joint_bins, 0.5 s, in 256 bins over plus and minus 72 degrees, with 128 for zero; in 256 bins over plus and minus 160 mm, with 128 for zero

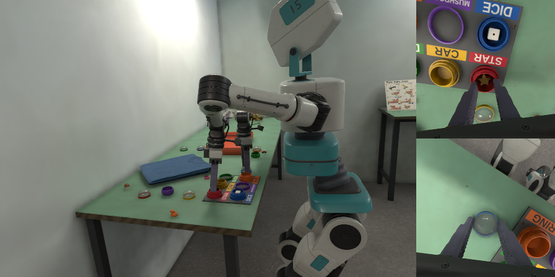R joints 80 41 -94 129 -102 87 -112, 321 -129 18, 0 0 -100, -35 94 0, 51. L joints 113 34 -123 120 -92 65 -81, 408 150 46, 14 4 -99, -29 96 0, 33. Torso joints 317. Base. Camera 104 1090 485, 30 -92 -24, -95 -29 -9

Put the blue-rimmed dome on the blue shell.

139 128 139 131 147 137 129 83 132 128 129 128 133 130 126 99 129 128 128 128
